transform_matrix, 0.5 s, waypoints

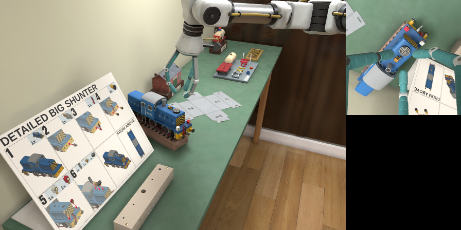R 626 -327 222, 16 -4 -99, 7 100 -3, 35, tips 0 -24 200, 21 12 200, -20 12 199. Base. Camera 241 507 676, 39 -77 -51, -89 -45 1
matrix: -0.985 0.068 0.158 0.626 0.062 0.997 -0.039 -0.327 -0.161 -0.029 -0.987 0.222; gripper: 0.035; thumb: 0.000 -0.024 0.200; index: 0.021 0.012 0.200; middle: -0.020 0.012 0.199
base: 0.000 0.000 0.000

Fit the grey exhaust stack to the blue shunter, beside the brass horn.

matrix: -0.982 0.097 0.164 0.617 0.091 0.995 -0.046 -0.325 -0.167 -0.030 -0.985 0.225; gripper: 0.036; thumb: 0.000 -0.024 0.199; middle: -0.021 0.012 0.199
